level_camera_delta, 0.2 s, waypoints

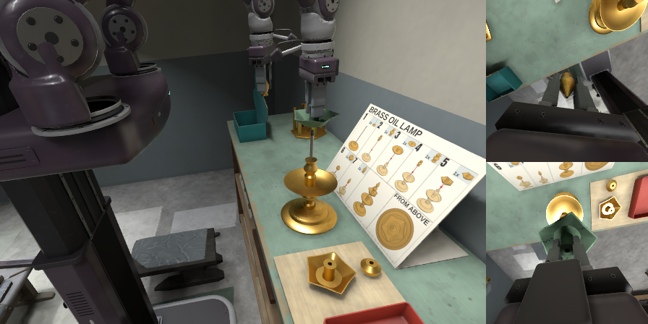R 156 213 614, 1 100 0, 14 0 -99, 25. L 52 201 841, 1 100 0, -46 0 -89, 29. Base. Camera 553, -4 49 87, 100 8 0

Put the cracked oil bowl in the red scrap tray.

R504489466500500500475 L500500500500500500471 B500500500
